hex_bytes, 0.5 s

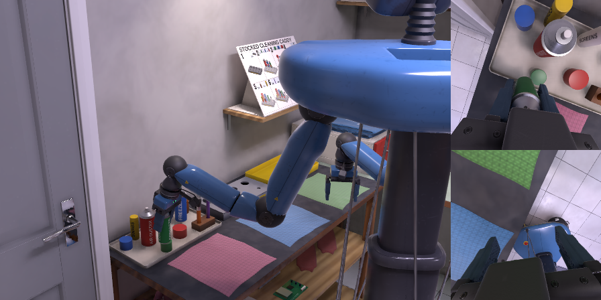R 447 846 1693, 0 100 0, 99 0 -11, 94. L -205 815 1426, -23 96 12, 48 1 88, 40. Base. Camera 938, 0 36 93, 100 0 0

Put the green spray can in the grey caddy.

8008008008008008000005DDC5772B7C17FC8B6AB9800800800
